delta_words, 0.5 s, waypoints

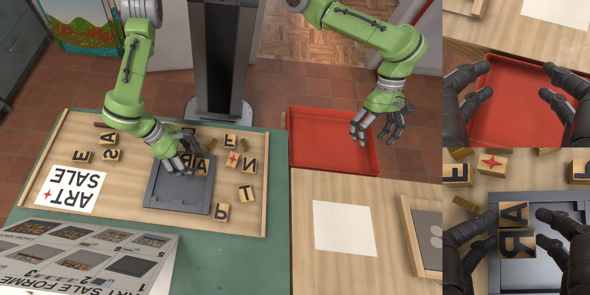R -68 673 317, 52 85 -6, -12 0 -99, 45, tips 18 -31 147, 18 31 147, -18 31 147, -18 -31 147. L 452 629 370, 6 86 -50, -99 0 -12, 60, tips 18 38 146, 18 -38 147, -18 -38 147, -18 38 147. Base. Camera 751, 2 88 47, 100 -3 0

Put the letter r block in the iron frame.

R down 25 near 2 tipaway 6 tipleft 1 close 1t500501500i500500500m500494499r500506499 L right 0 close 1t500500500i500500500m500500500r500500500 B500500500
